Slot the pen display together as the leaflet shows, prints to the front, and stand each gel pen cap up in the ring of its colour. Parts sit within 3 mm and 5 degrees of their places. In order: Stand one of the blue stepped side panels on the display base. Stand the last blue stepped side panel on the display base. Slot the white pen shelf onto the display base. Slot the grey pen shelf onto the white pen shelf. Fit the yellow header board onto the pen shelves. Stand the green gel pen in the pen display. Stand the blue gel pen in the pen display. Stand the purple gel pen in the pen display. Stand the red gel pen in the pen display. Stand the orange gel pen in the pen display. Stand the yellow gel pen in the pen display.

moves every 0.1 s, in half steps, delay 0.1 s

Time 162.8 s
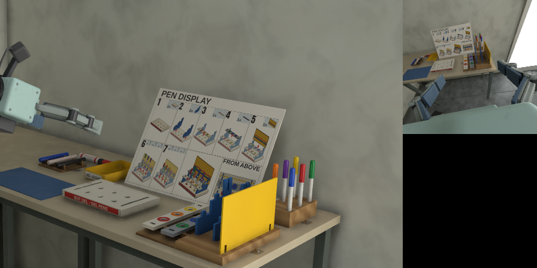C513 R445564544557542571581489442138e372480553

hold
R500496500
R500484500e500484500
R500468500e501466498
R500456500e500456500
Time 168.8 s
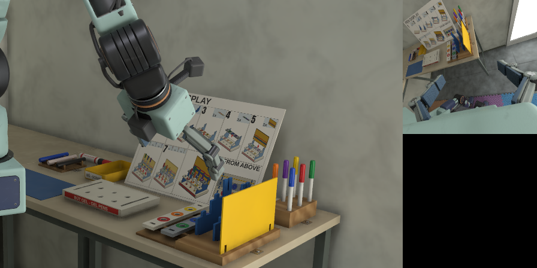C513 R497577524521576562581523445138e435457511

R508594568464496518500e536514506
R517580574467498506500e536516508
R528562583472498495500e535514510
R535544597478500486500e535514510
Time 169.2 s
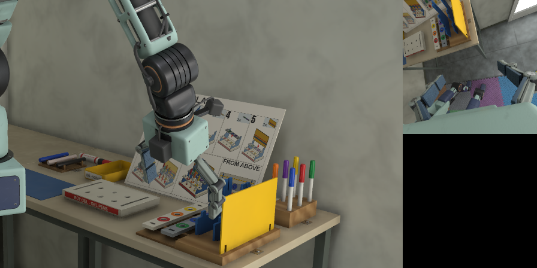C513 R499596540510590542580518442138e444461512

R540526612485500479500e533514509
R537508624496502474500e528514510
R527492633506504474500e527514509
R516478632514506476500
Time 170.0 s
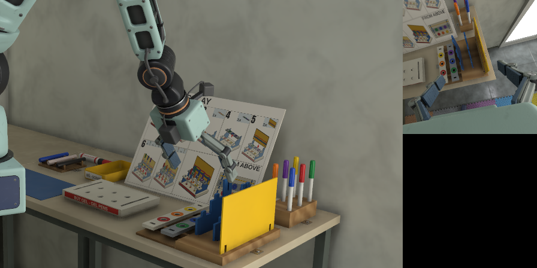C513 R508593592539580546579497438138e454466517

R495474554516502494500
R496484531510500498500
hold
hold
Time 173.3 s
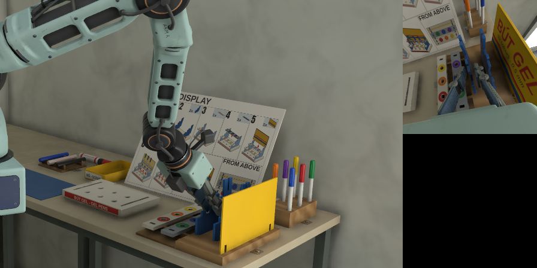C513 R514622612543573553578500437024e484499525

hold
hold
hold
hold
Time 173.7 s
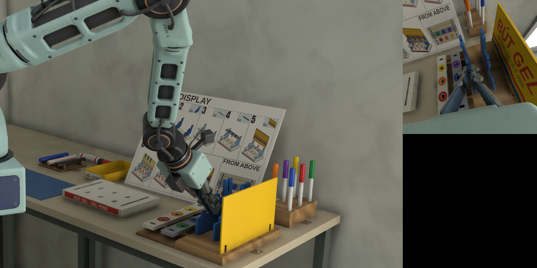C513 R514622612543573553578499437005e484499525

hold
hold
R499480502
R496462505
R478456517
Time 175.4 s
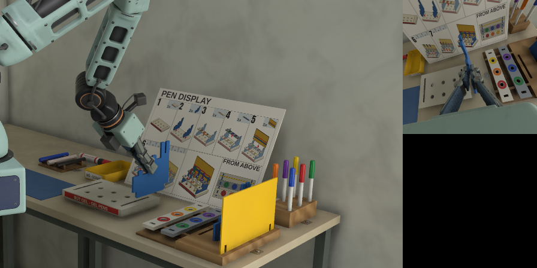C513 R470609646543573553578499437005e469490567

R415500569
R418502567
R418504567
R418506566
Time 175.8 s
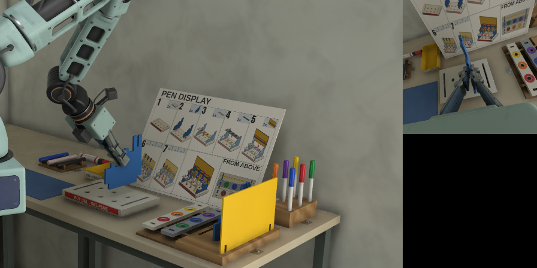C513 R454610660543573553578500437005e462493579

R419508564
R429512557
R444514546
R464516528
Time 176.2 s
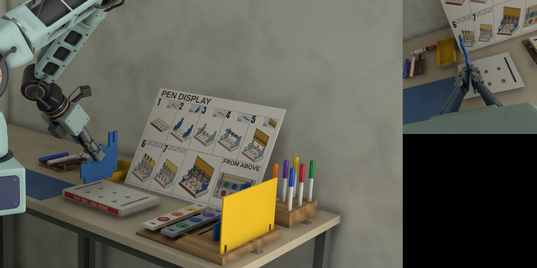C513 R435612674543573553578500437005e451501596

R481518514
R493512506
hold
hold
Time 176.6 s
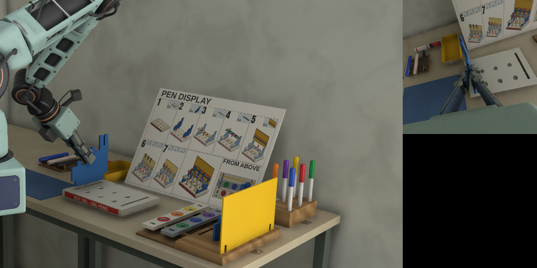C513 R431615677543573553578500437005e450504598

hold
R498502499
R496506500
R496508500
R498510499500502500500
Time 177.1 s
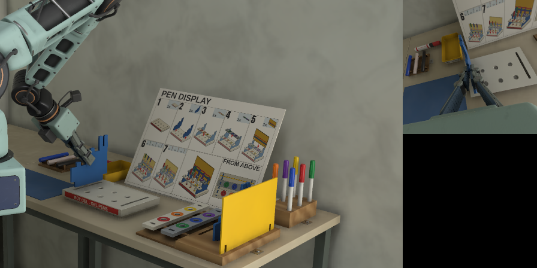C513 R431616677543573553578500437005e449505598

R500510500
R500510500
R500510500
R500512500
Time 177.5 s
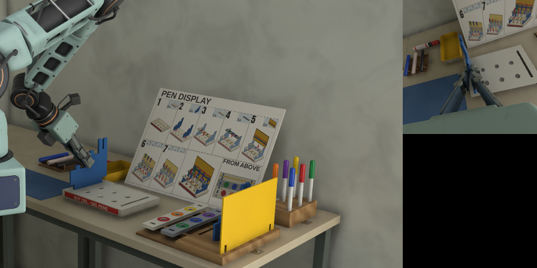C513 R431618677543573553577500437005e449507600

R500512500
R500512500
R500512500
R500514500
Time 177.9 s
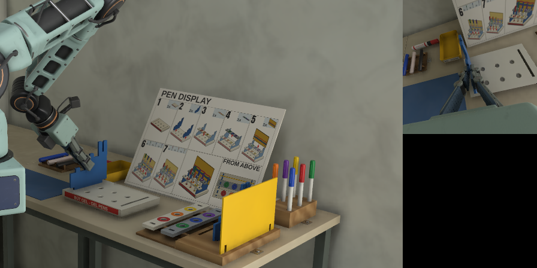C513 R431620677543573553577500437005e449508600

R500512500
R500506500
hold
hold
R500500500500500500500
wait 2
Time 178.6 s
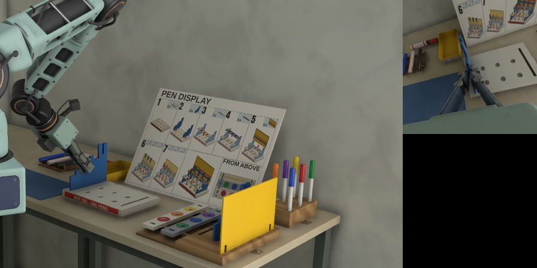C513 R431621677543573553577500437005e449509601

hold
R500500500500500500518
hold
hold
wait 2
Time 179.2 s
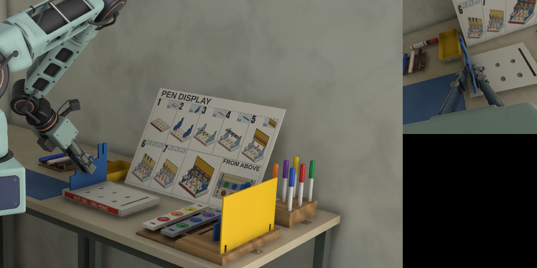C513 R431621677543573553577500437024e449509601

hold
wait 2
R491484490
R484466480
R484454480
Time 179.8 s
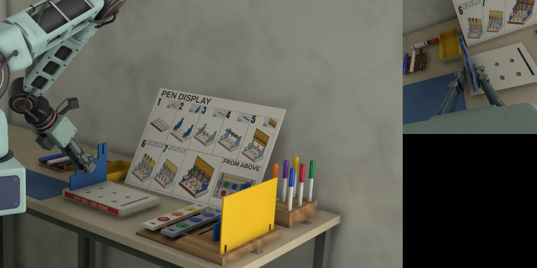C513 R429619676543573553577500437024e449508600

R494454484
R511460479
R534468464
R558476450
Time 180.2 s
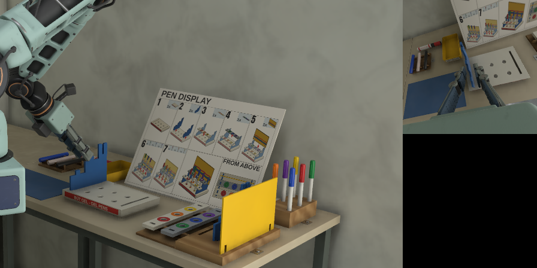C513 R430610671543573553577500437024e449499596

R572482437
R579490429
R583492426
R583494426e541472422
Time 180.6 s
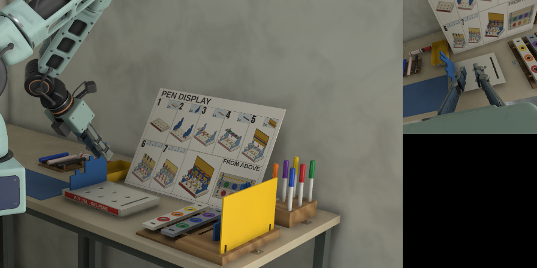C513 R448606655543573553578500437024e459488578

R580496427e539476421
R580498427
R580498427
R580500427
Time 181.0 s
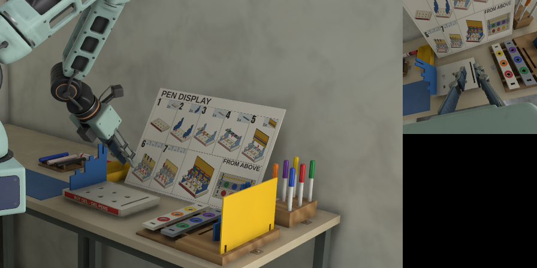C513 R466605639543573553578500437024e467483561

R582500428
R581500430500498500500
R579502429
R582502428
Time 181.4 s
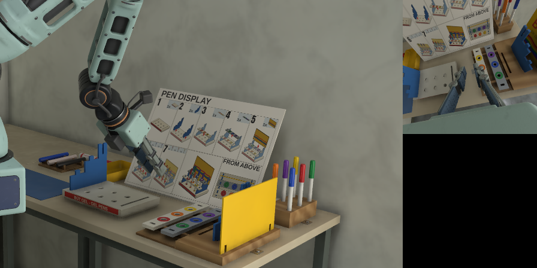C513 R481605625543573554578500438024e470481546

R581502430
R582502433
R580504434
R570504442
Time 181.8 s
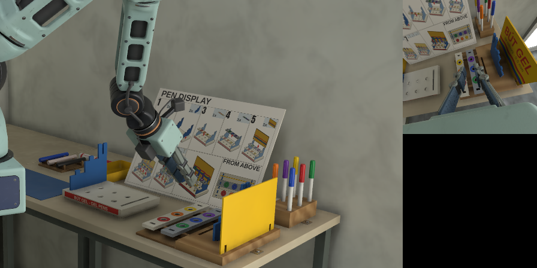C513 R499606610543573553578500438024e472481527

R562504450
R557508457
R550510462
R541514474
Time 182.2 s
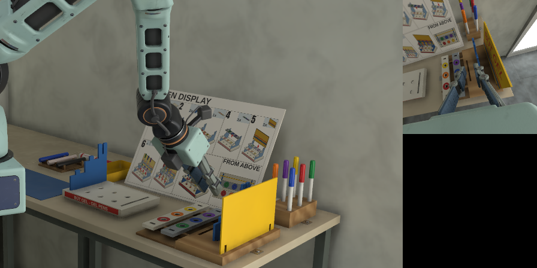C513 R513607599543573553578500438024e473484514

R532520490
R527532509
R521542522
R520544526
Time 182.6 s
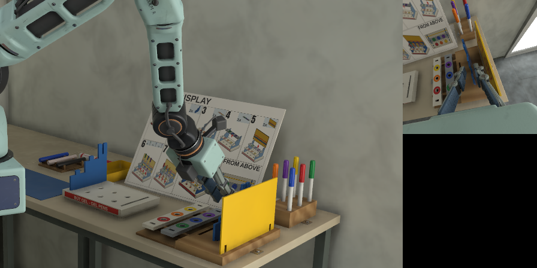C513 R520614599543573554578500438024e478492512

R519542523e528538527
R514534519e522532524
R509526515e516524518
R505512509
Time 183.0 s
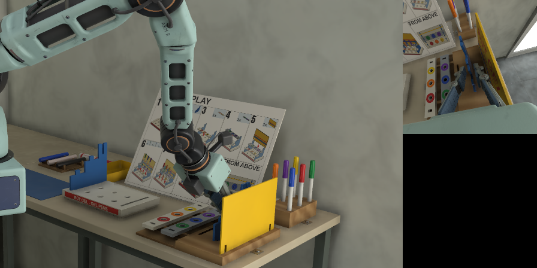C513 R524622604543573553578500438024e483499517

hold
R501500498
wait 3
R500500500500500500476
hold
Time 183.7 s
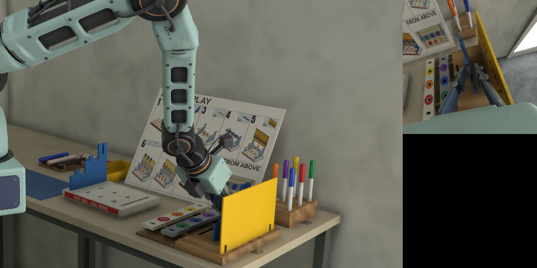C513 R524622604543573553578500438024e484499517

hold
hold
hold
hold
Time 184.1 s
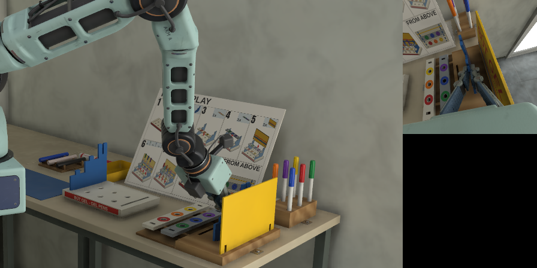C513 R524622604543573553578500438005e484500517

hold
hold
R499482502
R493464506
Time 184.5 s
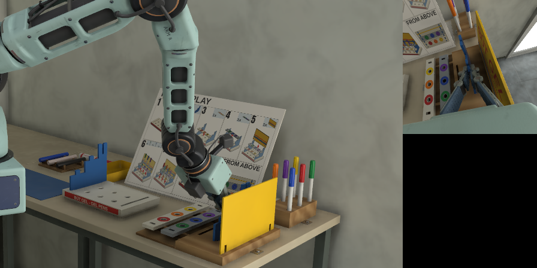C513 R524622604543573553578500438005e484500517

R478460517
R458466532
R445476544
R435484553
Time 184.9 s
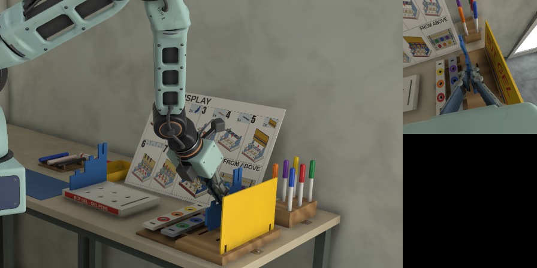C513 R516614610543573553578500437005e479491523

R425490560
R418494566e489488578
R415496569
R413498568
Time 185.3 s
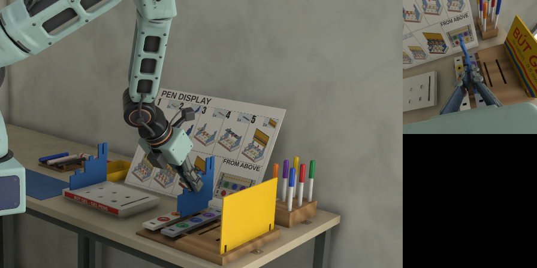C513 R501612622543573553578500437005e478488535

R413500568
R414502566
R416502567
R418504566
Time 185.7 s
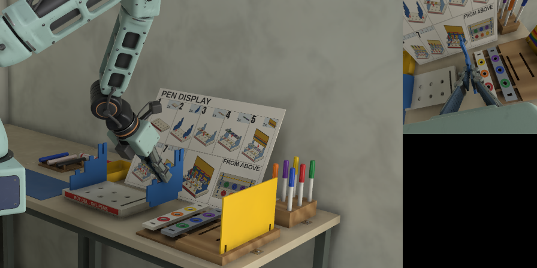C513 R482612637543573553578500437005e475489552

R429506557
R442508545500500500500
R461510531
R477512519
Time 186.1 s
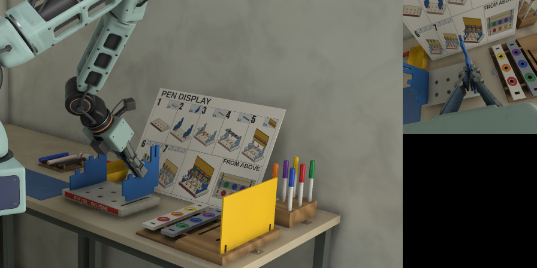C513 R467614648543573553578499437005e470493568

R491510507
hold
hold
hold
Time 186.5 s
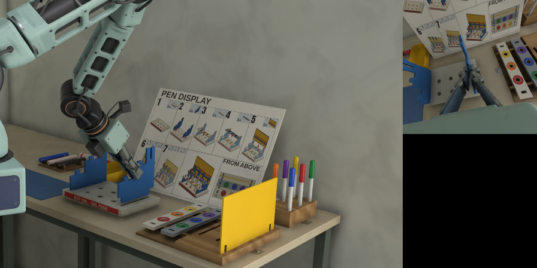C513 R465615650543573553578500437005e470495571

hold
R500504500
R499508502
R499510502
R498510499500502500500
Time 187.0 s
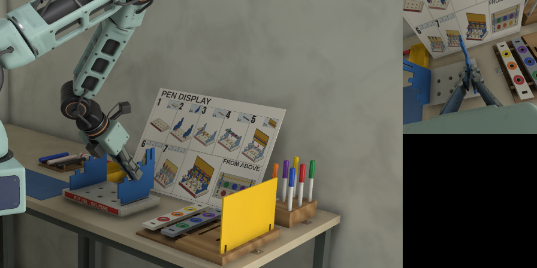C513 R465616650543573553578500437005e470496572

R499510497
R500510500
R500510500
R500512500
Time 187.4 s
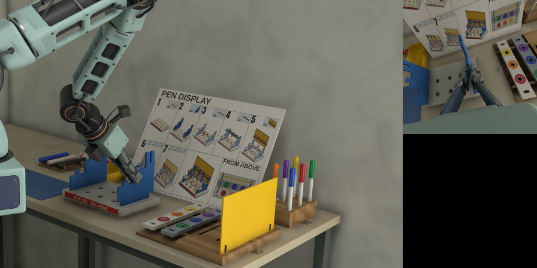C513 R465618650544573553577500437005e471498573

R501514498
R500514500
R500514500
R500512500
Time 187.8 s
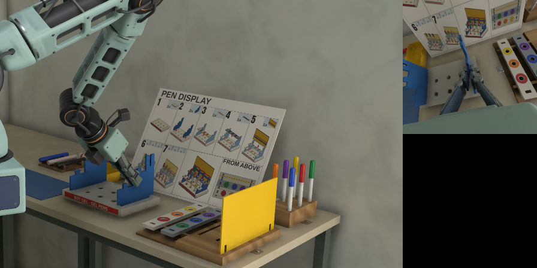C513 R465620650544572553577500437005e472500574

hold
R500504500
R500502500
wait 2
R500502500500500500518
hold
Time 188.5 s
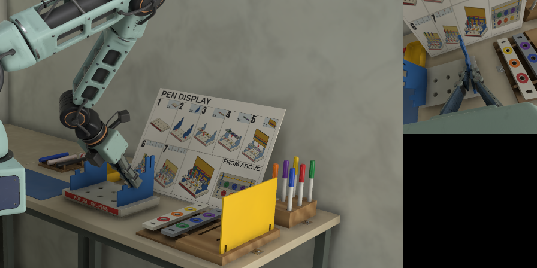C513 R465621650544573553577500437005e472501574

hold
hold
hold
hold
R493482491
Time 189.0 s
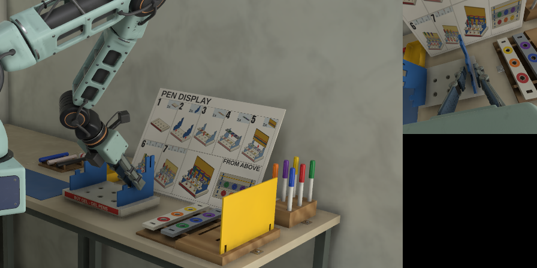C513 R465622650544573553577500437024e472501574

R484466480
R485456479
R495456481497500501522
R520462474
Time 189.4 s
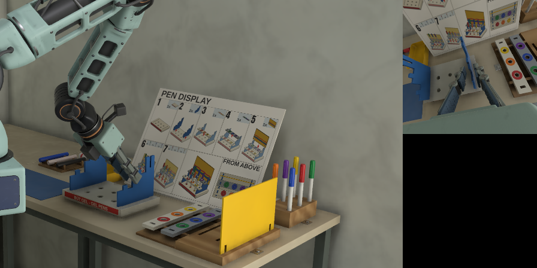C513 R463614646544573553577500437024e469492570

R545472460500500500500
R564484446
R576496437
R580510434500498500500
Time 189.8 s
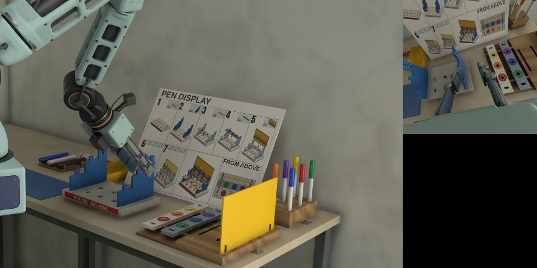C513 R471609638543573553577500437046e470487559

R576522438
R558540455e536532456
R539552475e536548480
R521548491e529546497
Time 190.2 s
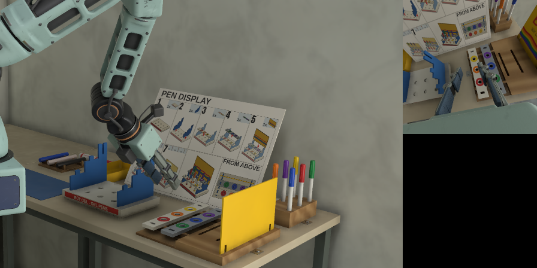C513 R488615625543573553578500438046e479492544

R510534498e520536504
R502516501e511520505
Re503508503
hold
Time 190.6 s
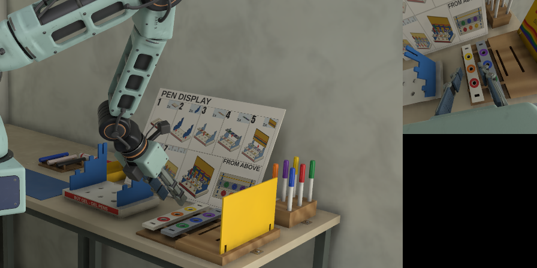C513 R490622624543573553578499437046e482497544

R500500500
R501504503
R506518507
R512532514
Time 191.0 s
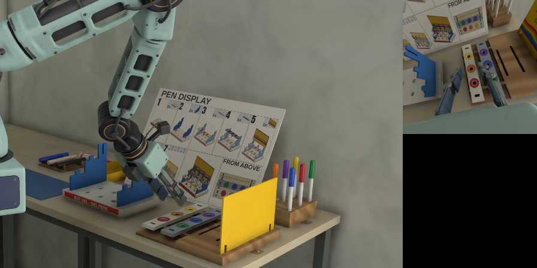C513 R490622625543573553578499437046e482498545

R516540520
R515540521
R510532513
R506524507
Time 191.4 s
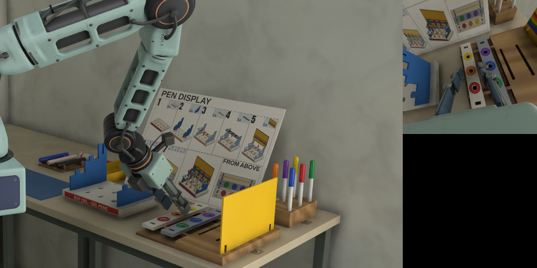C513 R493630629543573553578499437046e485506548

hold
hold
hold
hold
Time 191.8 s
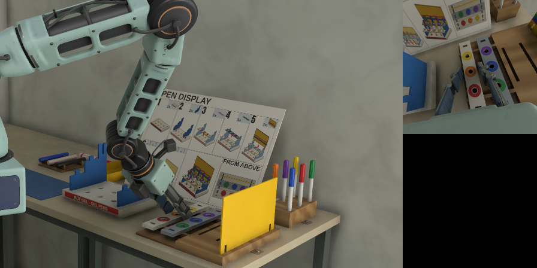C513 R494633629543573553578499437046e486509549

R500502500502500501460
R500502500502500501460
R500500500500500500460
R500498500500500500461
hold
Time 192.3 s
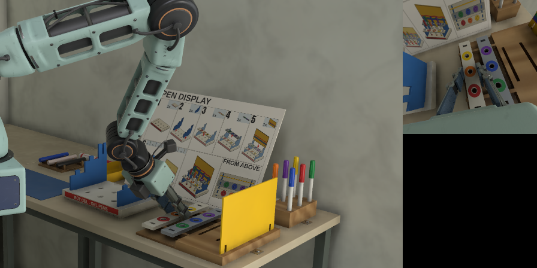C513 R494633629543573554578500437035e487510548

hold
hold
hold
R498492499500502500500
R492482499500504500500e488480512
